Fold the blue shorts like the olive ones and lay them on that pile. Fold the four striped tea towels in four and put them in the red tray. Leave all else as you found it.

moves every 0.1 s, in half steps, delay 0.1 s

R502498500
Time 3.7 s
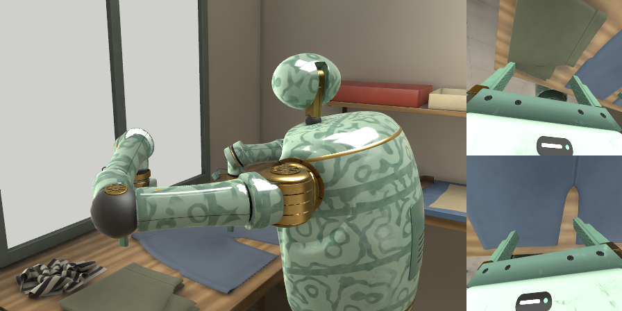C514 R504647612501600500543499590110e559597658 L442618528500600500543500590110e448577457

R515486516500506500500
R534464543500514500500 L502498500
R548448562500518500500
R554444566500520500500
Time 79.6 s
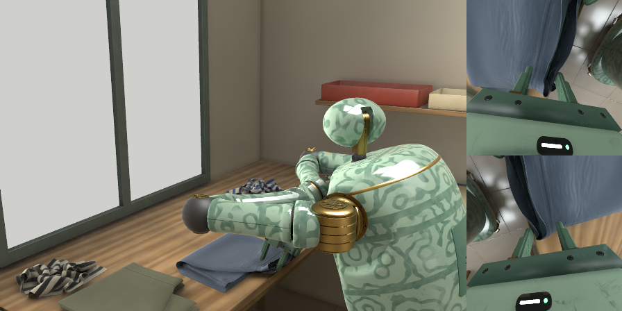C514 R543666604472594519422466552047e570611665 L526664579472594519578534447046e480607531

R516500489492502486500 L518498489492500486500
R521500485492502486500 L522500487490500486500
R523502483490500486500 L521502485490500486500e500512498
R523502485489500484500 L523502483489500484500
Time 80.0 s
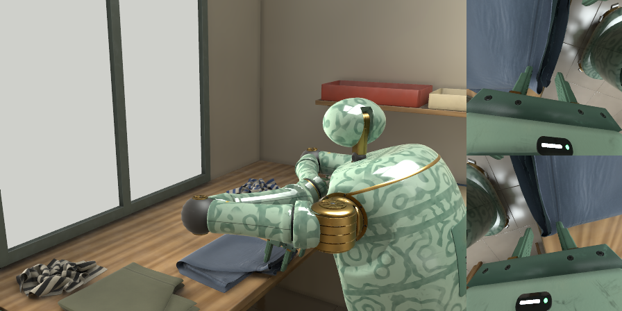C514 R546666602481597513420477555047e570611665 L530664577481597513581523446046e479607530

R521502485489500484500 L523502485489500484500
R519496485490500486504 L519498485492500486504
R510474494492500486500e506494506 L508474494492500486500
R496448504492500488504 L494448504492500488505
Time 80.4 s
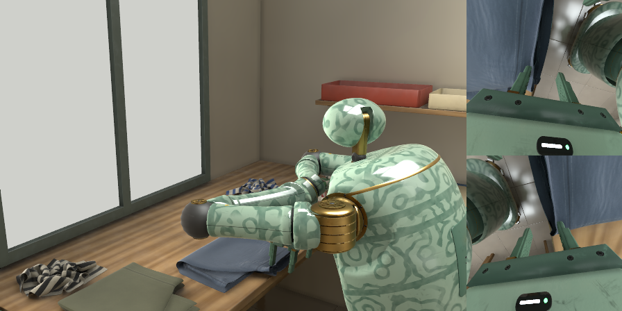C514 R551666599492599506418490556051e571612666 L534664574492599506582510444050e479609529

R490434508494500488500 L488434508492500488500
R490436508494500488500 L490436508494500490500
R492460502 L494460504496500494500
R498486500498500498500
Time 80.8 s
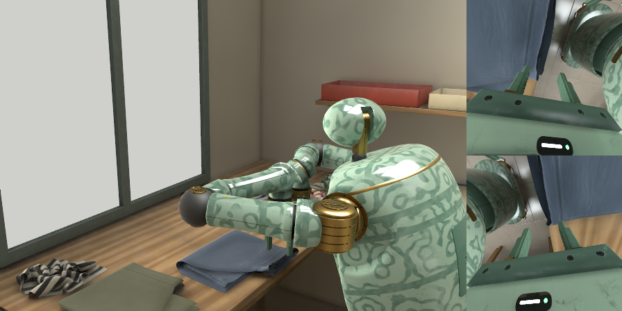C514 R548653601500600500417499556055e573604668 L532651576499600501583501444055e478600526

L500498500
hold
R496500502 L494500500
R469500519500500498500 L460500505500500498500e493520474
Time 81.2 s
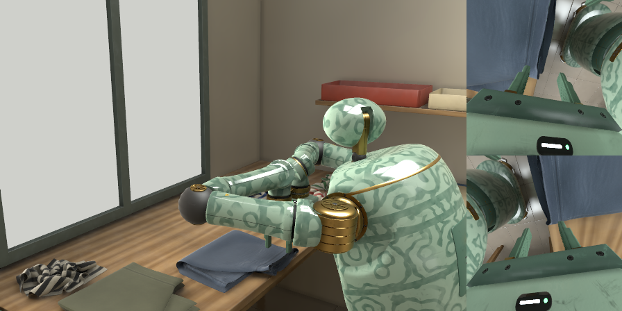C514 R548652600500600500417500556055e573603668 L531651576500600500583500444055e479599526

R439500538498500496500 L424502513498500496500e488528454
R424502547 L402504515e490526450
R424502549498500498500 L401502517498500498497e495520460
R424500549498500498500 L402502515498500498497e497518470
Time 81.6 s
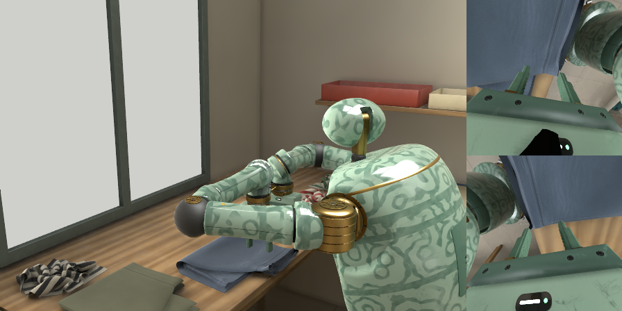C514 R536653608503600498417503556055e574606669 L516651578502600499583497444055e477603519

R422500549498500498500 L400504515498500498500e497516478
R424502547498500498500 L402504515498500498500e498514486
R424500547500500498497 L403502517498500498500e500512498
R424500547500500498500 L403500517498500498500e502510506
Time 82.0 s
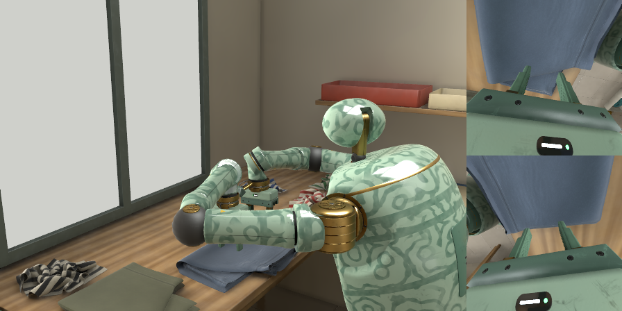C514 R520653619505600496418507556054e572609667 L495652582505600497582494444052e476607514

R424500547498500498500 L402502515498500498500e502510514
R424502549498500498500 L403502517498500498500e503508522
R428500545 L410502515498500498500e503508528
R455500528500500500500 L442500510
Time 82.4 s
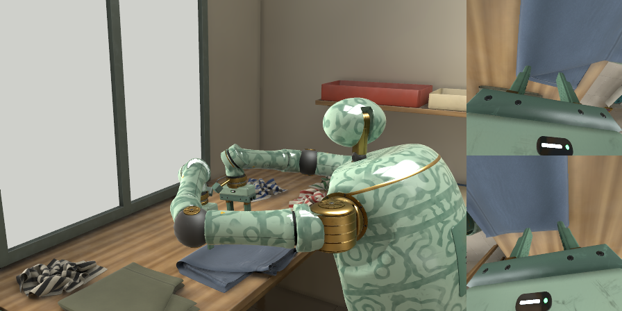C514 R504654629508599494418510556052e566610661 L474652586509599495582490444052e476609516

R484498509 L480500503
hold
hold
hold
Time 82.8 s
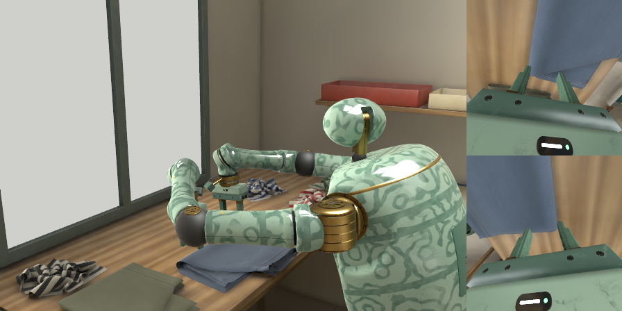C514 R500654632508599494418510556052e563610658 L469652586509599495582490444052e477610518

hold
hold
R502496498
hold
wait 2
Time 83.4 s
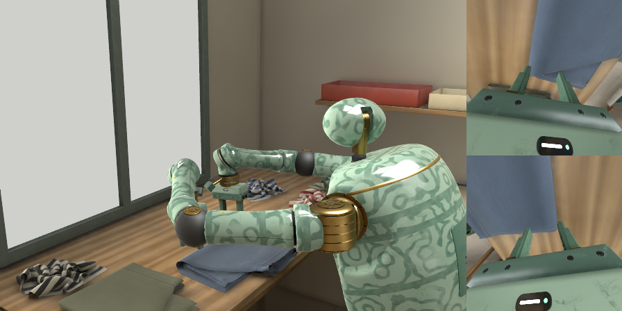C514 R500654631508599494418510556052e563610658 L469652586508600495582490444052e477610518

R496518502498500496500 L496516504498500498500
R492536504496500494500 L490534510496500494500
R490548504496500492500 L488546512494500492500
R490544504496500494500 L488542510494500492500
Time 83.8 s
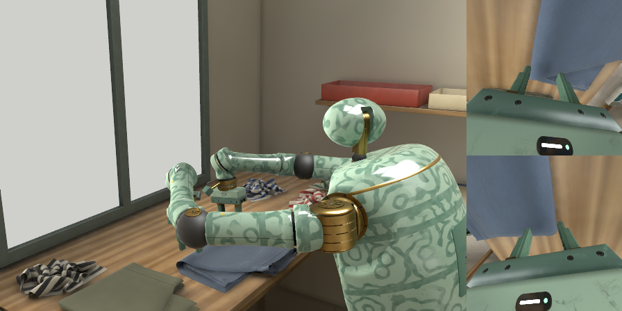C514 R499659632511599492418514556052e562612656 L468657588511599493582486444052e477612521

R494532502498500496500 L494532504
R498522500 L498522502
R502518500 L500516500
R502518500 L502518500
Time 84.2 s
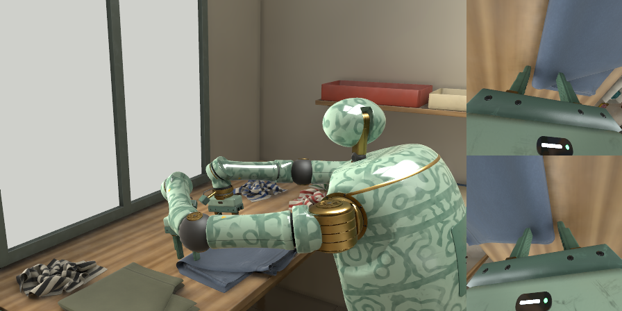C514 R498666633514599491419517555052e560617653 L466664589514599490581483444052e479616525

R500518500 L502518500
R500516498 L502516500
L500510498
R502504500
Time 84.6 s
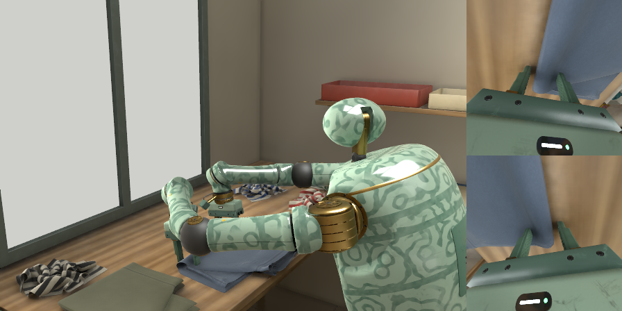C514 R498669633514599491418517555052e560619653 L467667589514599491582483445052e479618525

hold
hold
R502502500500500500495 L502504498500500500495
R504502498500500500490 L504504496500500500489
R506502498 L506502496
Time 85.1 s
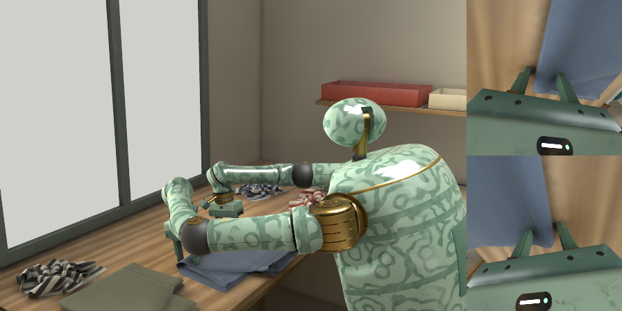C514 R498669633514599491418516555047e561619653 L467667589513599491581484444047e479619524

R504502498500500500494 L504502496498498500494
R504502496 L506502496
R504502498500500500494 L504502496500500500494
R506502498 L504502496
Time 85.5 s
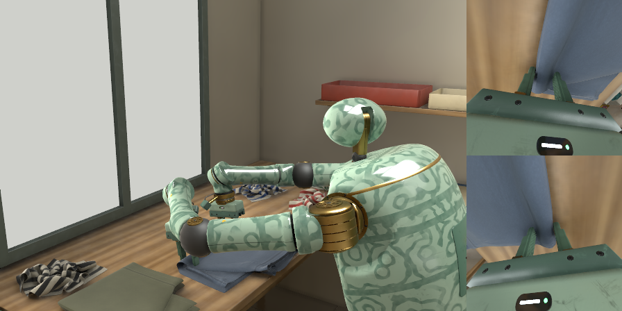C514 R499669632514599491418517555036e561620654 L467668588514599491582483445035e479618524

R506504498500500500494 L504502496500500500494
R506504496 L506502496
R504504498500500500494 L506504496500500500494
R506504498
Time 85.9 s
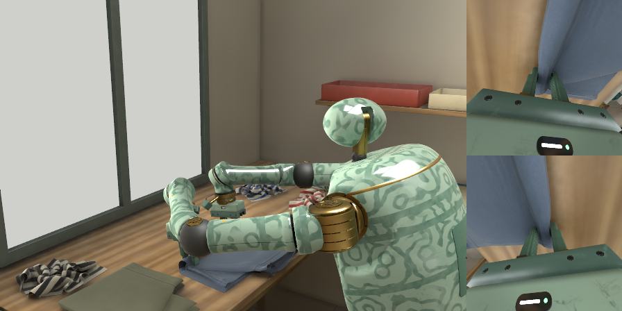C514 R499669631514599490418517555026e562620655 L468667588514599491582484445025e479618523

R506506498502500500490 L506506496500500500490
R506504498502500500490 L506504496500500500490
R506506496502500500492 L504506494500500500492
L504506496
